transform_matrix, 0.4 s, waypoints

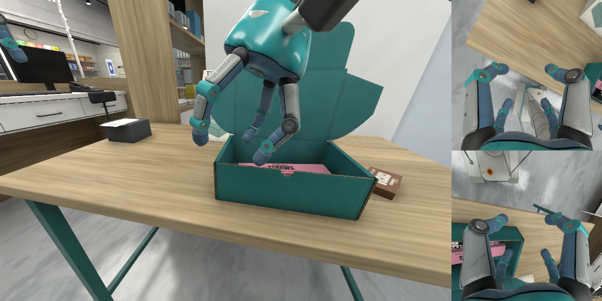R 345 -24 154, 1 38 -92, 71 65 28, 79, tips 0 -47 123, 46 0 123, 0 46 123, -46 0 123. L 427 320 237, 38 -10 -92, 78 -50 38, 78, tips 0 46 123, 45 0 123, 0 -46 123, -45 0 123. Base. Head -4 24. Camera 168 -6 213, 91 -7 -41, -7 -100 0
right matrix: -0.706 0.708 0.007 0.345 0.655 0.650 0.384 -0.024 0.267 0.276 -0.923 0.154; gripper: 0.079; thumb: 0.000 -0.047 0.123; index: 0.046 0.000 0.123; middle: 0.000 0.046 0.123; ring: -0.046 0.000 0.123
left matrix: 0.494 0.782 0.379 0.427 0.863 -0.495 -0.102 0.320 0.108 0.378 -0.920 0.237; gripper: 0.078; thumb: 0.000 0.046 0.123; index: 0.045 0.000 0.123; middle: 0.000 -0.046 0.123; ring: -0.045 0.000 0.123
base: 0.000 0.000 0.000
head: -0.073 0.420

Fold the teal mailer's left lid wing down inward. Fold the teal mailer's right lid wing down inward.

right matrix: -0.705 0.709 0.004 0.346 0.656 0.650 0.385 -0.026 0.271 0.273 -0.923 0.154
left matrix: 0.502 0.779 0.377 0.431 0.858 -0.502 -0.106 0.318 0.106 0.377 -0.920 0.236
base: -0.036 0.008 -0.098
head: -0.074 0.420
